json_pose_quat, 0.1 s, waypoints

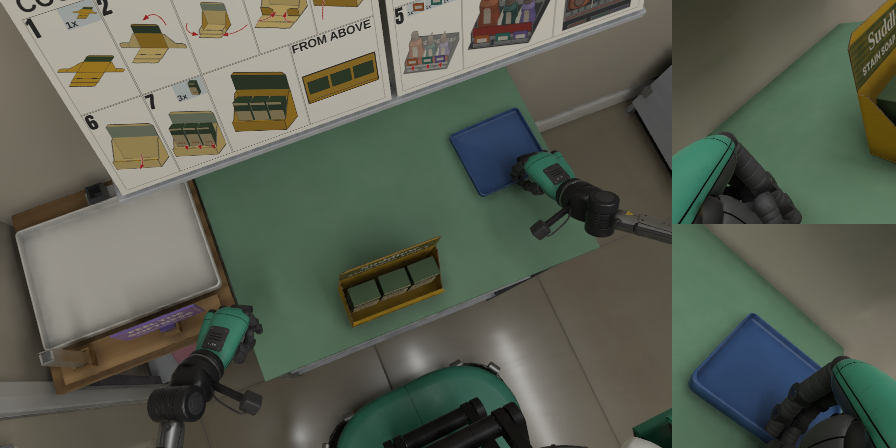R 530 -342 17, 22 0 -98, 98 3 22, 0, tips 15 41 123, 23 54 125, 6 53 125, -10 40 62, -21 40 56. L 459 260 120, -4 -30 -95, -83 55 -14, 0, tips 21 -44 80, 18 -47 124, 6 -44 74, -10 -40 66, -23 -39 60. Base. Camera 327 168 1134, 24 -11 -97, -42 -91 0
{"right": {"position": [0.530, -0.342, 0.017], "rotation": [0.077, 0.692, 0.714, 0.076], "gripper": 0.000, "thumb": [0.015, 0.041, 0.123], "index": [0.023, 0.054, 0.125], "middle": [0.006, 0.053, 0.125], "ring": [-0.010, 0.040, 0.062], "little": [-0.021, 0.040, 0.056]}, "left": {"position": [0.459, 0.260, 0.120], "rotation": [0.086, 0.459, -0.875, 0.124], "gripper": 0.000, "thumb": [0.021, -0.044, 0.080], "index": [0.018, -0.047, 0.124], "middle": [0.006, -0.044, 0.074], "ring": [-0.010, -0.040, 0.066], "little": [-0.023, -0.039, 0.060]}, "base": [0.000, 0.000, 0.000]}

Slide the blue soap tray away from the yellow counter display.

{"right": {"position": [0.571, -0.342, 0.017], "rotation": [0.080, 0.693, 0.712, 0.078], "thumb": [0.017, 0.058, 0.116], "index": [0.021, 0.045, 0.121], "middle": [0.005, 0.044, 0.120], "ring": [-0.010, 0.040, 0.060], "little": [-0.021, 0.040, 0.054]}, "left": {"position": [0.459, 0.259, 0.121], "thumb": [0.021, -0.044, 0.081], "index": [0.017, -0.046, 0.124], "middle": [0.006, -0.043, 0.074], "little": [-0.023, -0.038, 0.060]}, "base": [0.000, 0.001, 0.000]}
